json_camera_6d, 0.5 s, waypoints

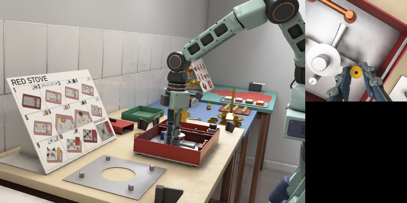R 68 139 1165, -8 98 18, 37 20 -91, 24. Base. Camera 1236, 8 -98 -19
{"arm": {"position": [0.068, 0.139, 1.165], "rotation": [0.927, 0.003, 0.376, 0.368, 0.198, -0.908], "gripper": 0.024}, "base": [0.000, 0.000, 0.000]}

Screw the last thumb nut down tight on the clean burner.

{"arm": {"position": [0.067, 0.133, 1.163], "rotation": [0.767, -0.061, 0.639, 0.637, 0.191, -0.747], "gripper": 0.035}, "base": [0.000, 0.000, 0.000]}
